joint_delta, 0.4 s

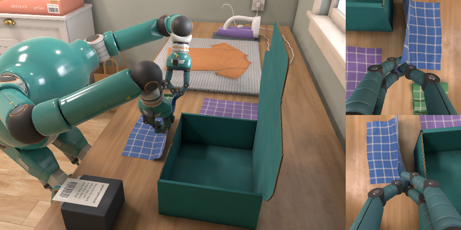R joints 127 62 -61 72 116 -97 33, 608 -129 882, -10 43 -90, 98 21 0, 0, tips 0 2 142, 12 3 146, -12 -8 142. L joints 134 68 -71 95 -67 82 -108, 562 87 878, 7 -36 -93, -98 -20 0, 0, tips 0 0 143, 12 -3 146, -12 3 145. Torso joints 228. Base. Camera 953 -783 1382, -36 77 -53, 91 42 0

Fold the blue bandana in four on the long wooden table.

R491519507539495520509501t500523483i500476485m500486491 L500513503535487485518500t500475483i500524486m500520487
